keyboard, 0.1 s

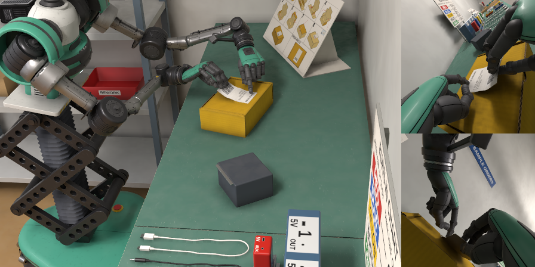R 5 875 1707, 73 48 -48, 50 -86 -11, 0, tips 16 41 124, 21 53 125, 4 51 124, -12 50 121, -28 50 109. L 91 910 1740, 4 95 -29, -22 30 93, 0, tips 33 -78 94, 29 -110 121, 5 -40 64, -10 -38 59, -22 -37 55. Base. Camera 982, -4 53 85, 100 8 0

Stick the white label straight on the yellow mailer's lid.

L> a1 f3 s1
